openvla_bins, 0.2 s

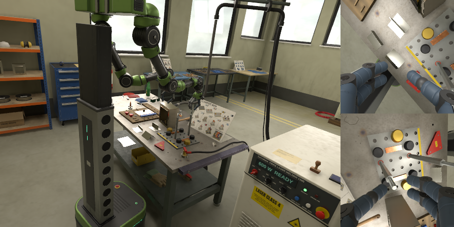R 193 -46 1776, -35 92 20, -79 -17 -58, 30, tips 0 -24 145, 12 23 147, -12 23 146. L -36 -109 1763, -38 84 39, 90 43 -4, 30, tips 0 24 146, 12 -23 147, -12 -23 147. Base. Camera 1617, 10 -93 -36

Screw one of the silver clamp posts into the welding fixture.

128 126 132 127 127 128 61 128 128 128 128 128 128 128 128 128 127 138 134 128 128 128 61 128 128 128 128 128 128 128 128 128 128 128 128
